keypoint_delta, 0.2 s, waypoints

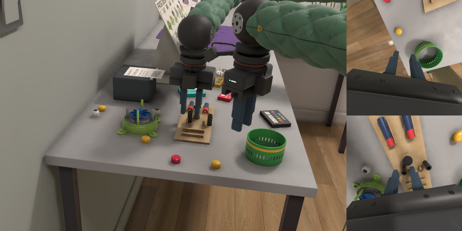R 65 432 896, 0 100 0, 96 0 -27, 27. L 160 357 692, 0 100 0, 67 0 75, 27. Camera 474, 2 45 89, 100 -4 0

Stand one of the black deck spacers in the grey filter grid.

R500501500525500493474500507 L500500500500500500500500500
